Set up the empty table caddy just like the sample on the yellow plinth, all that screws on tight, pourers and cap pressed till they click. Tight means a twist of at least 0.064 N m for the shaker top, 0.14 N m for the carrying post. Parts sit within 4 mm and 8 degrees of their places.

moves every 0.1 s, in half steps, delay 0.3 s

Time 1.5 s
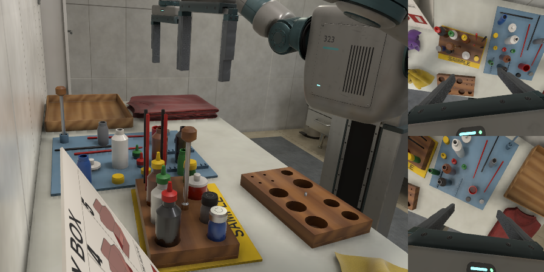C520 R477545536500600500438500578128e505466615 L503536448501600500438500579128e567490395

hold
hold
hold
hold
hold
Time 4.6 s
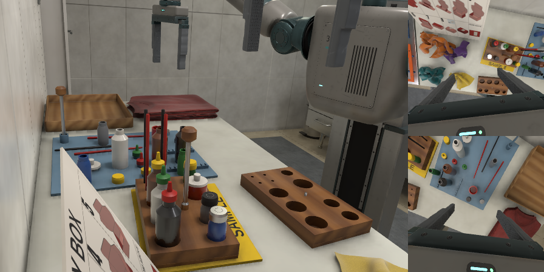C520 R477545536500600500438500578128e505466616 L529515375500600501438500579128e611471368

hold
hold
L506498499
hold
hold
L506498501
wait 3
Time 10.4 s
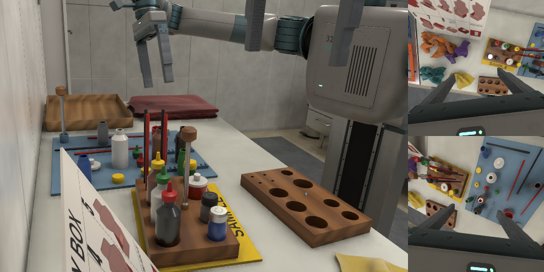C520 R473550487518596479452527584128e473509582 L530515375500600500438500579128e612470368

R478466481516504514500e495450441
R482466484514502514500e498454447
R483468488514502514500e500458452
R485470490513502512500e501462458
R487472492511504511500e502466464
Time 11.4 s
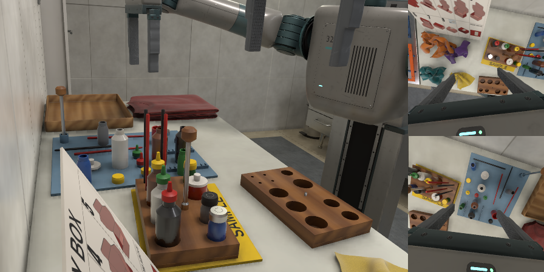C520 R465539481502600499453502588128e472491564 L530515375500600500438500579128e612470368

hold
hold
hold
hold
R504496500
hold
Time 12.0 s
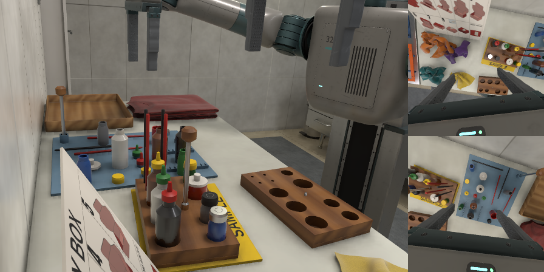C520 R465538481500600500453500588128e472490563 L530515375500600500438500579128e612470368

hold
R504512500500500500460
R504532500500500500460
R504566502500500500460
R502598502500500500460
R502624502500500500470e489558509
R502640500e489566507
R504646500e491564507
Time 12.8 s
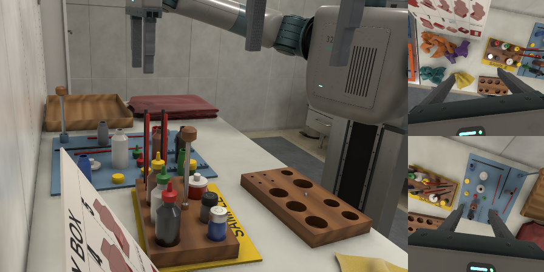C520 R465544481500600500453500588059e471495564 L530515375500600500438500579128e612470368

R504648500
R504642500
R504632500498500500500
R502604500
R502574502
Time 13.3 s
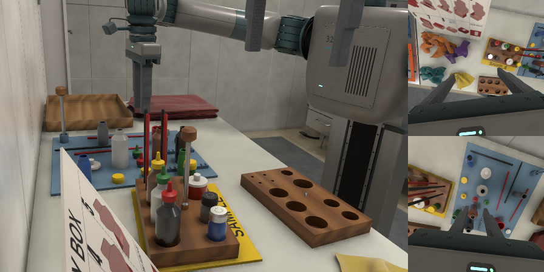C520 R465573481500600501453499588044e469508565 L530515375500600500438500579128e612470368

R502540500
R502518500
hold
hold
hold
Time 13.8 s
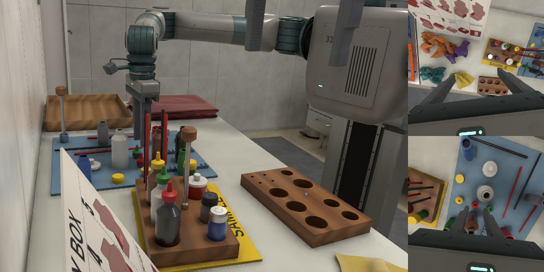C520 R465591481500600500453500588044e469515565 L530515375500600500438500579128e612470368

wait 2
R502506496
R503518494
R503532494
R500542496
R502546498
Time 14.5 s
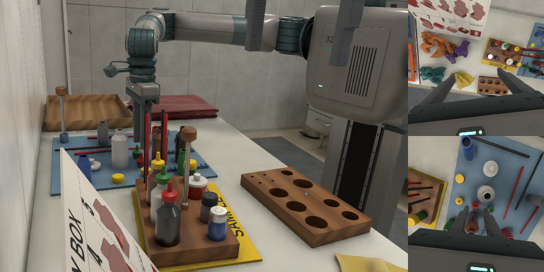C520 R465593480500600500453500588044e469516565 L530515375500600500438500579128e612470368

R502548500e499518490
R502544500
R502536502
R502524500
hold
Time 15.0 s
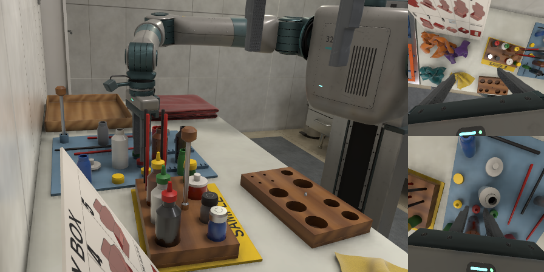C520 R465602480500600500453500588044e468520564 L530515375500600500438500579128e612470368

R502502500
R502498500500500500460
R502498500500500500460
R502498500500500500461
hold
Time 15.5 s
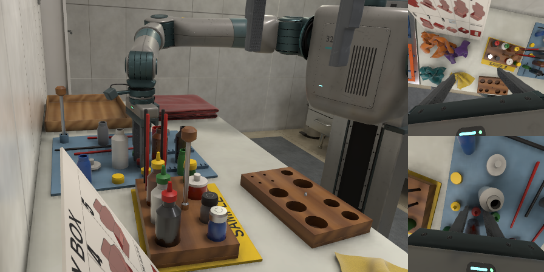C520 R465605480500600500453500588039e469521563 L530515375500600500438500579128e612470368

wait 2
R502484500
R504464502
R508430503
R513400506
R523376511
R534366516
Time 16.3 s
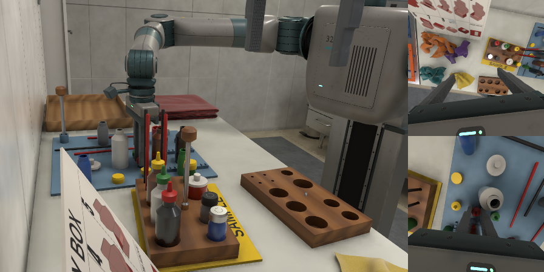C520 R465602480500600500453500588026e469519564 L530515375500600500438500579128e612470368

R554372523e506436519
R571384531e508440521
R590400541
R599414544
R594438541
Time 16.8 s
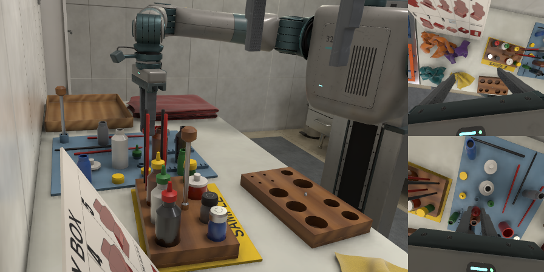C520 R471578482500600499453500588026e470508568 L530515375500600500438500579128e612470368

R578460536
R555488525
R536508516
R521512509
R512508503500500500500
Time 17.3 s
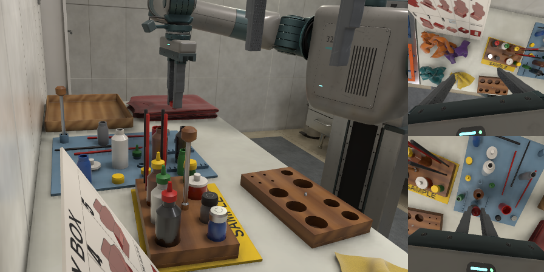C520 R488564490500600499453500588026e471502573 L530515375500600500438500579128e612470368

hold
hold
hold
hold
hold
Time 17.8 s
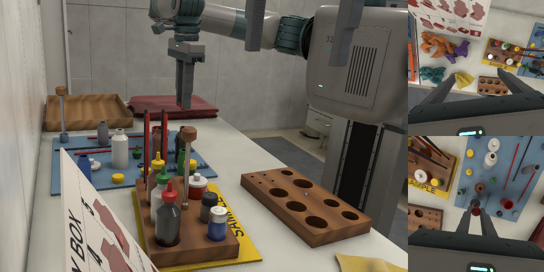C520 R492566491500600500453500588026e471503574 L530515375500600500438500579128e612470368

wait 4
R504514500
R508532501
R508556501
R508570501e497530494
R506566501e497526494
R504552500e496526498
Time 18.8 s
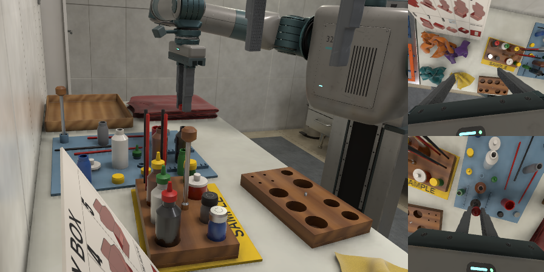C520 R492570491500600500453500588026e471505573 L530515375500600500438500579128e612470368

R504538500e498520496
R502530500e498516496
Re498514498
R502512502
R502512502
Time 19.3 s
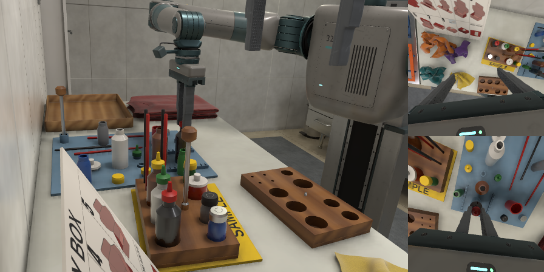C520 R493581491500600500453500588026e470509573 L530515375500600500438500579128e612471368

hold
hold
hold
R502496502
R502478500
R506444497
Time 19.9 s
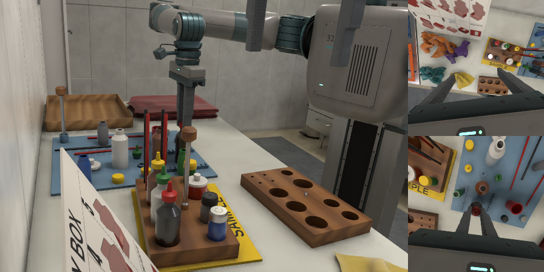C520 R493581491500600500453500588026e470510573 L530515375500600500438500579128e612470368

R514408488
R534388470e499438456
R552388450e499430425
R569406428e498432397
R581430413e501442377
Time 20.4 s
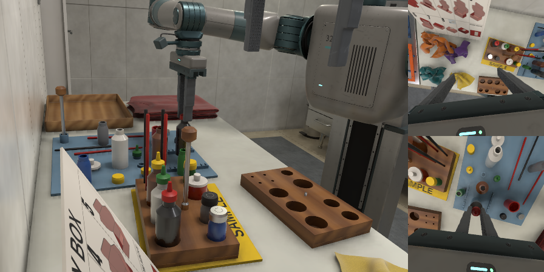C520 R494570490500600499453500588026e470504571 L530515375500600500438500579128e612470368

R595460401e505454358
R603484394
R608500388
R610510386
R613514385e538492335
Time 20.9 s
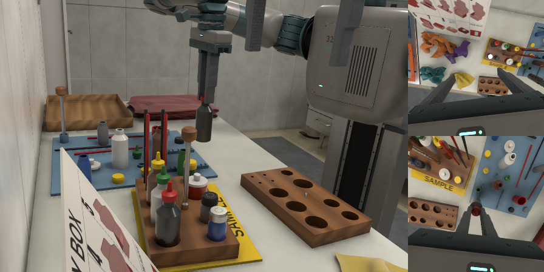C520 R510557472500600500453500588026e471492546 L530515375500600500438500579128e612470368

R613516385e550494337
R611516384e559496342
R611516384e566502349
R611516384e574504356
R611516384
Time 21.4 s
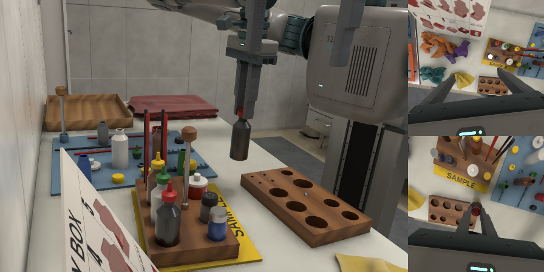C520 R532560448500600501453499588026e479490513 L530515374500600500438500579128e612470368

R610516386
R606516388
R594520401
R578524419
R553530444
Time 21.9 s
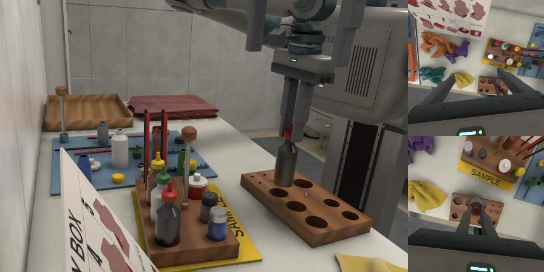C520 R555564424500600501453499588026e495491484 L530515374500600500438500579128e612470368

R532532468
R514524486
hold
hold
hold
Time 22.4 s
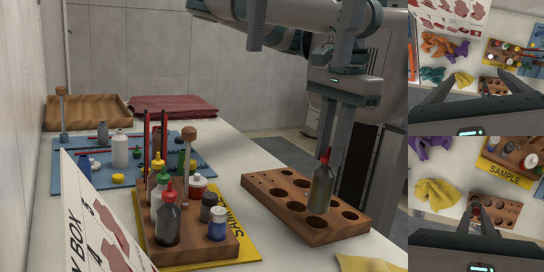C520 R566570412500600500453500588026e506495472 L530515374500600500438500579128e612470368

hold
hold
hold
R499498506
hold
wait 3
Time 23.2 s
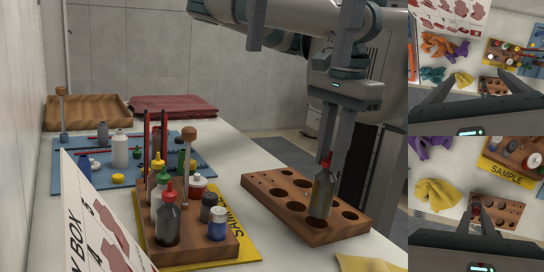C520 R566570412500600500453500588026e506496472 L530515374500600500438500579128e612470368

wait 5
R498510500
R498522498500500502500
R498530498
R500532500
R500532502
R500530504
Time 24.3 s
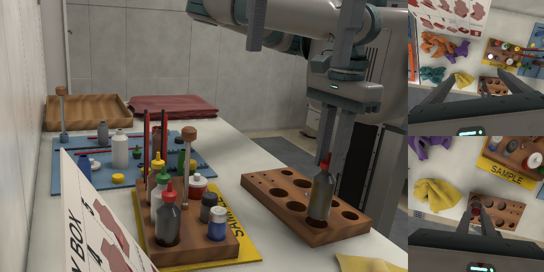C520 R566573412500600500453500588026e506497471 L530515374500600500438500579128e612470368

R502528502
R502524502
R502516502
hold
hold
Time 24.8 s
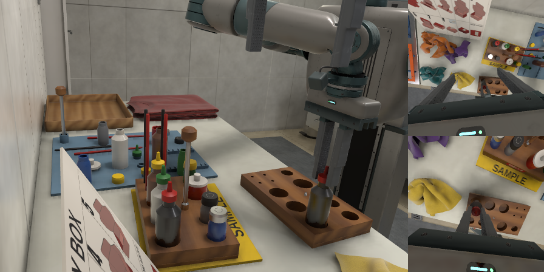C520 R566579412499600500453500588026e506501471 L530515374500600500438500579128e612470368

hold
R500500504500500500514
R500500504500500500512
hold
hold
